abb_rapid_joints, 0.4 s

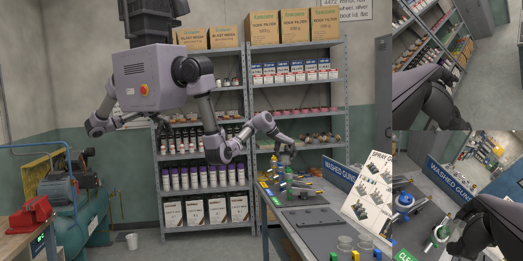R joints 5 5 105 -20 -82 41, 478 -368 220, -1 -1 -100, 74 -67 0, 37, tips 14 19 124, 23 71 125, 5 71 125, -12 43 56, -28 40 51. L joints -15 47 137 27 -76 34, 401 362 323, 0 0 -100, -100 0 0, 96, tips 15 12 123, 26 -105 124, 5 -106 125, -16 -106 122, -40 -102 103. Torso joints 694. Base. Camera -932 -1012 583, 76 64 -13, 64 -77 -8
T_ROB_R: MoveAbsJ [4.6,5.3,104.7,-19.6,-81.8,41.0], vmax, fine, tool0;
T_ROB_R: g_MoveTo 37.0;
T_ROB_R: Set_thumb [14.3,19.2,124.4];
T_ROB_R: Set_index [22.7,71.1,125.2];
T_ROB_R: Set_middle [5.0,71.3,125.4];
T_ROB_R: Set_ring [-11.8,42.8,55.5];
T_ROB_R: Set_little [-27.8,40.2,50.7];
T_ROB_L: MoveAbsJ [-15.4,47.5,137.2,27.5,-76.4,33.8], vmax, fine, tool0;
T_ROB_L: g_MoveTo 96.0;
T_ROB_L: Set_thumb [15.0,12.0,123.1];
T_ROB_L: Set_index [25.9,-105.4,124.4];
T_ROB_L: Set_middle [5.0,-106.2,125.3];
T_ROB_L: Set_ring [-16.1,-106.3,121.7];
T_ROB_L: Set_little [-39.7,-102.0,103.2];
Set_torso [694.0];
Set_base [0.0,0.0,0.0];

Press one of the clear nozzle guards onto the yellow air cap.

T_ROB_R: MoveAbsJ [16.3,-2.9,91.6,-21.7,-75.9,30.3], vmax, fine, tool0;
T_ROB_R: g_MoveTo 22.6;
T_ROB_R: Set_thumb [17.3,46.0,117.4];
T_ROB_R: Set_index [21.7,58.2,122.2];
T_ROB_R: Set_middle [5.0,57.3,120.4];
T_ROB_R: Set_ring [-11.5,41.9,56.2];
T_ROB_R: Set_little [-27.5,40.0,51.2];
T_ROB_L: MoveAbsJ [-15.4,47.5,137.2,27.6,-76.4,33.8], vmax, fine, tool0;
Set_base [0.1,0.1,0.0];
